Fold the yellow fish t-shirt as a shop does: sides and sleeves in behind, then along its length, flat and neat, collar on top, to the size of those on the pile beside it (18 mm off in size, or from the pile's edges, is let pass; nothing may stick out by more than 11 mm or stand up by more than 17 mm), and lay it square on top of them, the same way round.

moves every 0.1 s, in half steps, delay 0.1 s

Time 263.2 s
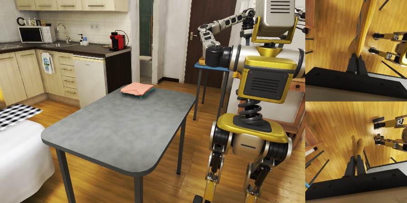C524 R696543544492600504458500409007e731503478 L657543562517598492457500410006e582517556

hold
B500500504
B499500511
B497500519
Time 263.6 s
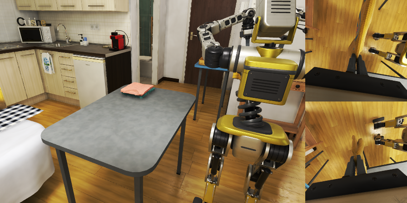C524 R695543543492600504458500409007e731503478 L656543562517598492458500409006e580517555

B496500525
L498500501 B496500532
R499500503 L498500501500498500500 B495500538
B494500544
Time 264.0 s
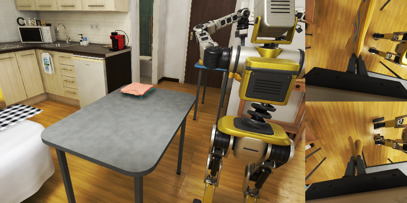C524 R684543548491600503468500405007e727503487 L643543562518598494468500405006e569517548

B494499549
B494499555
L500500500 B493500560
B492500564
